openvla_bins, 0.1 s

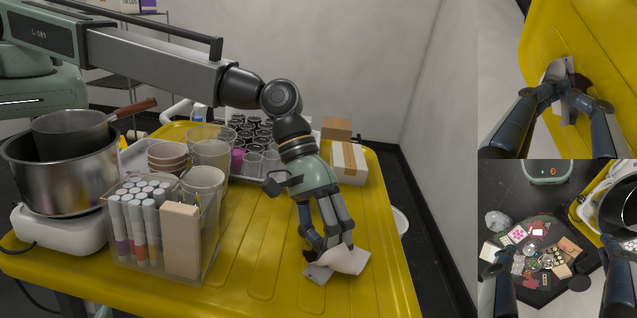R -378 -58 297, -4 89 45, 87 -19 45, 126, tips 0 -75 146, 12 74 147, -12 74 147. L 138 139 442, 28 94 -19, -40 29 87, 0, tips 0 11 142, 12 11 140, -12 1 146. Camera 338, 4 -89 -45

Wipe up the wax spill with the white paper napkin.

128 128 128 128 128 128 255 128 128 128 128 128 128 128 128 128 125 124 134 128 128 128 0 128 128 128 128 128 128 128 128 128
